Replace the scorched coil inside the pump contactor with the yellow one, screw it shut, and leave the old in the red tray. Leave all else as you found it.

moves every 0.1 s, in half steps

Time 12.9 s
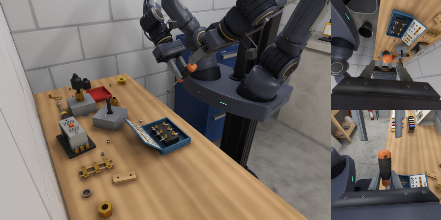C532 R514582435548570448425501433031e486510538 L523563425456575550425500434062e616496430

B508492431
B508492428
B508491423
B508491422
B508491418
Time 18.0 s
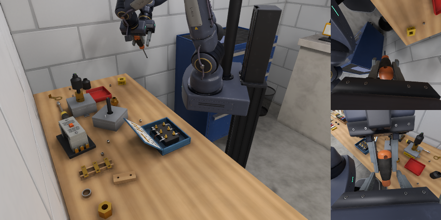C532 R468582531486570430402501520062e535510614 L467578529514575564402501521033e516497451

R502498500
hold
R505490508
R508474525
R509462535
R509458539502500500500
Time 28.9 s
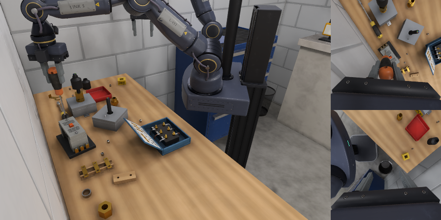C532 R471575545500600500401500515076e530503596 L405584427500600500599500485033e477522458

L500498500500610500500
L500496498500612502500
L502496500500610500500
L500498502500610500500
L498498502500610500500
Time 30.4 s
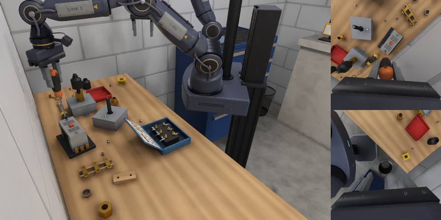C532 R471575546500600500401500515076e530503596 L404586427500600500479500402033e478523452

L506504500498388500500
L506504500500386500500
L506504502500386500500
L506504502500384500500
L506504504500386500500
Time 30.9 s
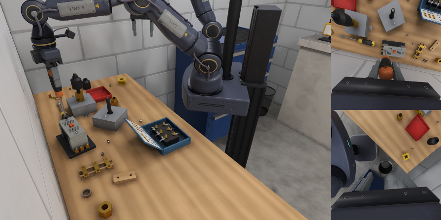C532 R471575546500600500401500515076e530503596 L405586427500600500573500432033e478522456

L504504504500384500500e490508523
L504504504500384500500
L502504506500386500500
L502504506502386500500
L502504504502384500500
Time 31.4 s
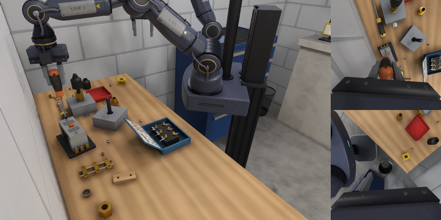C532 R471575546500600500401500515076e530503596 L405586428500600500595500530033e476523461

L502504504500392500500
L502504504500432500500
hold
L502504502
hold
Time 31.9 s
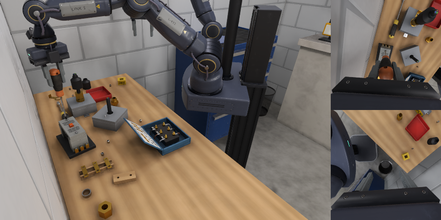C532 R471575546500600500401500515076e530503596 L405586428500600500569500573033e475524463

L502502502500504500500
L502494500500544500500
L504486498502588500500
L504484496502608502500
L504490496500608502500e503496490
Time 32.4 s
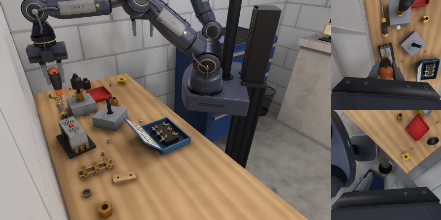C532 R471575546500600500401500515076e530503596 L405585427500600500596500527033e477523460

L502496500500610500500
L500498500500610500500
L500498498500614500500
L500496498500612500500
L500496500500610500500
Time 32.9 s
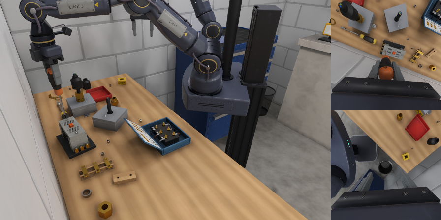C532 R471574545500600500401500515076e530503596 L405584427501600500571499429033e477523456

L500498502500610500500
L500498502500614500500
L500498502500610500500
L500498502500610500500
L500500502500612502500
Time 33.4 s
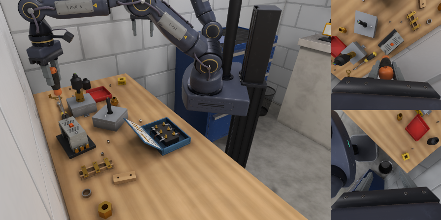C532 R471575545500600500401500515076e530503596 L404585427501600499474500403033e478523452

L502508504500612502500e498500494
L502516504500596500500e498504496
L502512502500516500500e494504500
L502506498500434500500e495504508
L504506498500394500500
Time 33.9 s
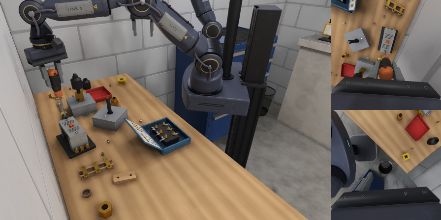C532 R471574546500600500401500515076e530503596 L404586427500600500440500420033e478523451

L504506498498386500500
L506506500498388500500
L506506500500388500500
L506506500500386500500
L506506502500386500500
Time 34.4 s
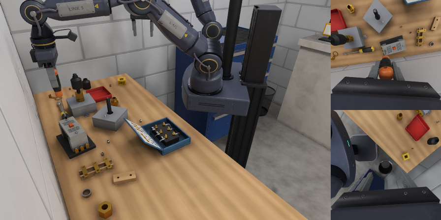C532 R471575546500600500401500515076e530503596 L405586427500600500540500408033e478522455

L506506502500386500500
L506506502500384500500e490506523
L504506504500386500500
L504506504500384500500
L504506504500384500500
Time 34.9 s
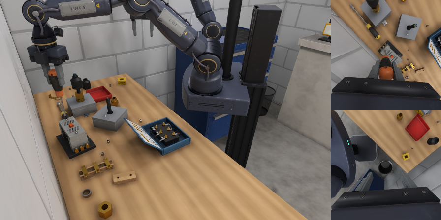C532 R471575546500600500401500515076e530503596 L405586427500600500599500489033e477523460

L502506504500384500500
L502506506500384500500
L502504504500400500500
L502494502502480500500
L502486498502562500500
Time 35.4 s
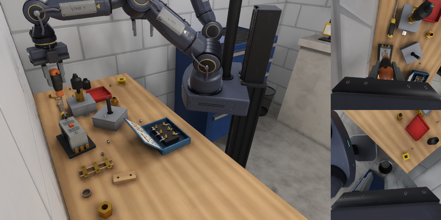C532 R471575546500600500401500515076e530503596 L405586428501600500579500561033e475524462

L504484498502604500500
L504490496500610502500e503496488
L502496498500612502500
L500498500500612500500
L500496498500612500500
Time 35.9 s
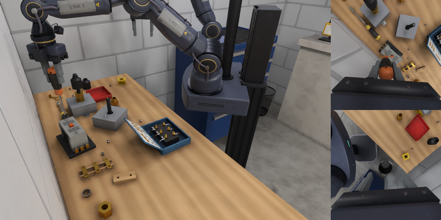C532 R471574546500600500401500515076e530503596 L405584427500600500594500465033e477523458

L500496498500610500500
L502498500500612500500
L500498500500612500500
L500498500500610502500
L500498502500610502500
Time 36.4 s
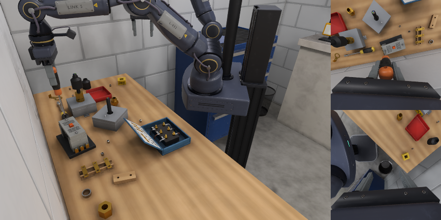C532 R471575546500600500401500515076e530503596 L404584427500600500516500401033e478522454

L500496504500612500500
L500498502498610500500e496506494
L502510504500610500500
L502516506500596500500
L502510500500518502500
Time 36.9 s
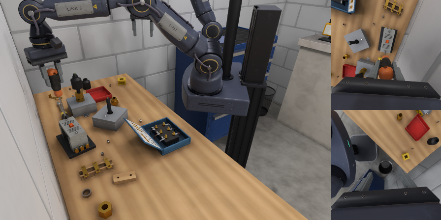C532 R471575546500600500401500515076e530503596 L404586428501600500425500434033e479523451

L504504498500434502500
L504504498500396500500
L504504498500388500500
L504504498500386500500
L506504500498384500500
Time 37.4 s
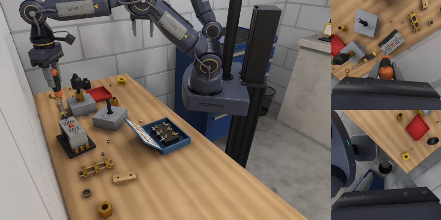C532 R471575546500600500401500515076e530503596 L404586427500600500499500400033e478523453

L506504500498386500500e490502523
L506504502500388500500
L506504502500386500500
R502500500 L506504504500386498500
L504504504500386498500
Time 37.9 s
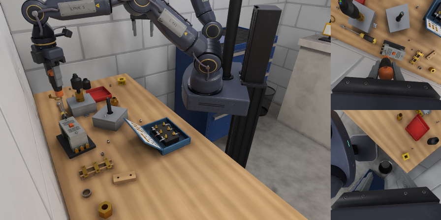C532 R471575546500600500401500515076e530503596 L405586427500600500586500449033e477522458

L504504504500384500500
L504504504500386500500
L504504504500384500500
L502504506500384500500e488512523
L502504506500394500500
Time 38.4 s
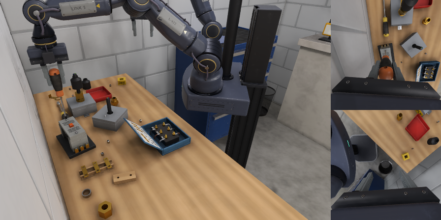C532 R471575546500600500401500515076e529503596 L405586428500600500587500550033e476524463

L502504504500432500500
hold
L502504502502494500500
hold
L502502502502506500500
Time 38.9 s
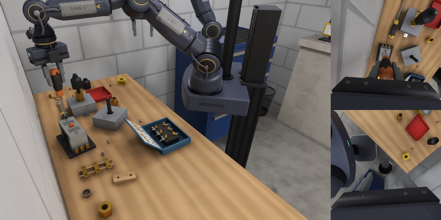C532 R471575546500600500401500515076e530503596 L405586428500600500569500573033e475524464

L504494500502544500500
L504486498502586500500
L504486498502606500500
L502492498500610500500
L502496498500612502500
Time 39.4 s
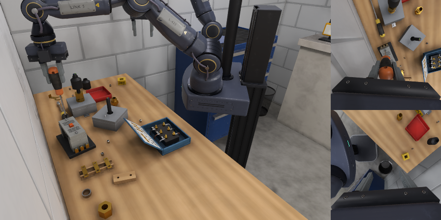C532 R471575545500600500401500515076e530503596 L405584427501600500600499506033e476523460

L500498498500610502500
L500498498500610500500e499504490
L500496500500612500500
L500498502500612500500
L500498500500610500500
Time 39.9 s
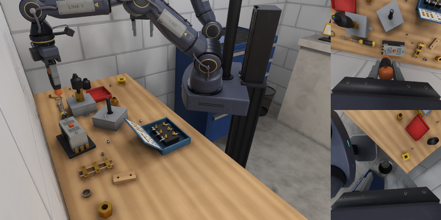C532 R471575545500600500401500515076e530503596 L404584427500600500555500416033e477523456

L500498502500612500500
L500496502500612500500
L500496502500612500500
L502500504500612502500
L502510504500610502500
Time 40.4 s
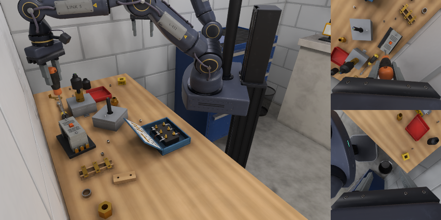C532 R471575545500600500401500515076e530503596 L404585427500600500454500411033e479522452

L502516504500596500500
L504512502500520500500e494506506
L504506498500436500500
L504506498500396500500
L504506498500384500500
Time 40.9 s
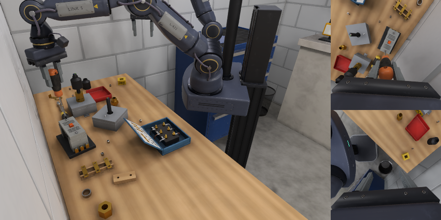C532 R471575546500600500401500515076e530503596 L404586427500600500458500409033e478523453

L504506500500384500500
L506506500500386500500
L506506502500386500500
L506506502500386498500
L504506502500386498500
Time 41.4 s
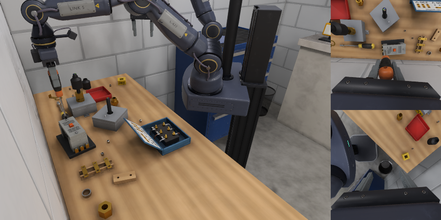C532 R471575546500600500401500515076e529503596 L405586427500600500558500419033e478523456

L506506502500386500500
L506506504500386500500e490506523
L504506504500386500500
L504506504500388498500
L504506504502386500500
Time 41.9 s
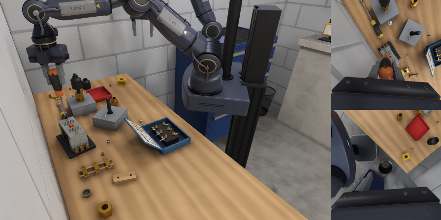C532 R471575546500600500401500515076e529503596 L405586428500600500600500510033e476524461

L502506504502384500500
L502504504500402500500
L502496502500478500500
L502486500500564500500
L502484498502602500500
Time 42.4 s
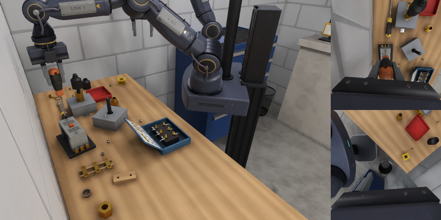C532 R471575546500600500401500515076e530503596 L405585428501600500589500546033e476524462

L504490498502610500500e501498488
L502496498500612502500
L500498500500614502500
L500498498500610500500
L502496498500610500500
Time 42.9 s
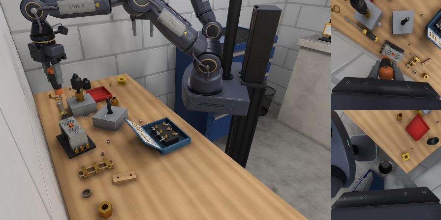C532 R471575546500600500401500515076e530503596 L405584427500600500584500446033e477523458

L500496500500612500500
L500498500500610500500
L500498502500612500500
L500496502500612502500
L500498502500612502500
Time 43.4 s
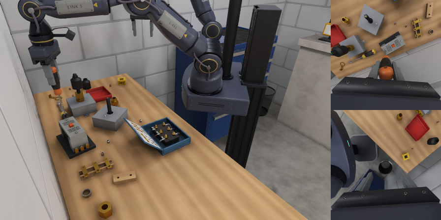C532 R471575545500600500401500515076e530503596 L404584427500600500495500400033e478522454

L502500504500612500500e498504494
L502508504500612500500
L502516504500596500500
L502512500500518502500
L504506498500434502500
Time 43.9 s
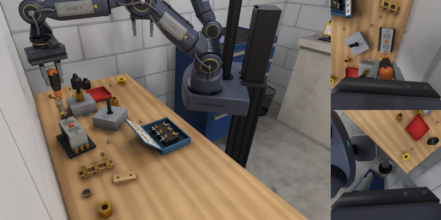C532 R471575546500600500401500515076e530503596 L404586427500600500427500431033e478522452

L504506498500396500500
L504506500498388500500
L504506500498384500500
L504506500500386500500
L506506500500388500500e491506519
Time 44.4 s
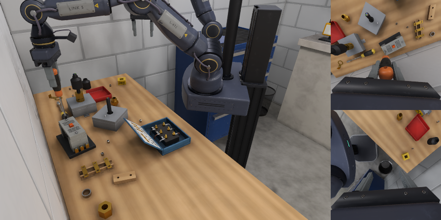C532 R471575546500600500401500515076e529503596 L404586427500600500521500402033e478522455

L506506500500388500500
L506506502500388500500
L504506502500388498500
L504506504500386498500
L504506504500384500500
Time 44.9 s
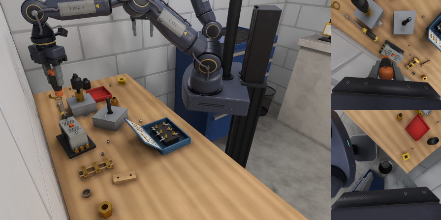C532 R471575546500600500401500515076e529503596 L405586427500600500595500469033e476523459

L504506504500386500500
L504506504500386500500e488510521
L502506506500388500500
L502506506500394500500
L502506504502434500500
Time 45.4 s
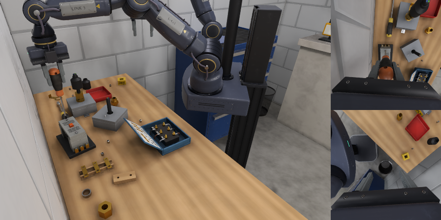C532 R471575546500600500401500515076e529503596 L405586428500600500576500565033e475525464

L502506502502472500500
hold
hold
L504494500502546500500
L504486498502592500500
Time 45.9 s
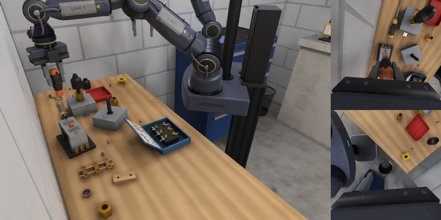C532 R471575546500600500401500515076e529503596 L405586428500600500578500563033e475524463

L504484498502608500500
L502492498500610502500e503498488
L502496498500610502500e501500492
L500498500500612500500
L500498500500612500500
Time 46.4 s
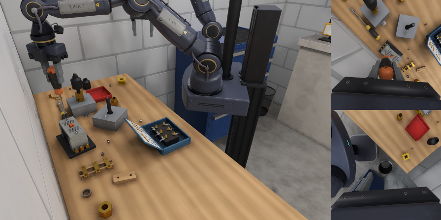C532 R471575546500600500401500515076e530503596 L405584427500600500593500464033e476523459

L500498500500610500500
L500496500500610500500
L500496500500610500500
L500498500500610502500
L500498502500612502500
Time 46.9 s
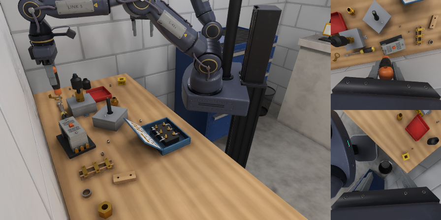C532 R471575545500600500401500515076e530503596 L404584427500600500516500401033e478523455

L502498504500612500500
L500498504500612500500
L500508504500614500500
L502516504500602500500e500502496
L504512504500562500500
